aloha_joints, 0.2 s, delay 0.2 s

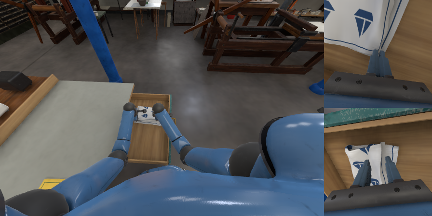R joints -20 13 90 -8 -89 -60, 545 -79 761, 26 -5 -96, -95 18 -27, 36. L joints -12 19 76 0 -86 92, 583 110 736, 17 -3 -99, -97 17 -17, 4. Torso joints 627. Base. Head -11 55. Camera 101 -14 1542, 56 -11 -82, -20 -98 0
[-0.211, 0.339, 1.330, -0.007, -1.497, 1.605, 0.04, -0.350, 0.218, 1.568, -0.138, -1.554, -1.051, 0.38, 0.627, 0.000, 0.000, 0.000, -0.197, 0.962]

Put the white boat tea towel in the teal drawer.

[-0.211, 0.339, 1.330, -0.007, -1.497, 1.605, 0.07, -0.337, 0.243, 1.531, -0.119, -1.575, -1.050, 0.38, 0.627, 0.000, 0.000, 0.000, -0.197, 0.962]
